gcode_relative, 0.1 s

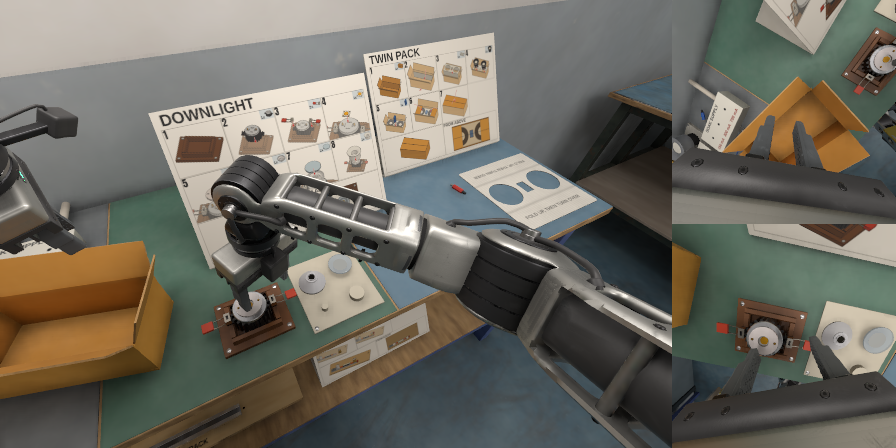R 378 154 877, 1 9 -100, 84 -55 -4, 68. L 344 383 1014, 26 14 -95, -62 -73 -28, 26. Base. Head 6 46. Camera 120 8 1306, 69 7 -72, 11 -99 0

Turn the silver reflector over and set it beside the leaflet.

T1 G91 G1 X7.1 Y-9.9 Z0.2 A2.0 B-0.5 C3.4 S67.8
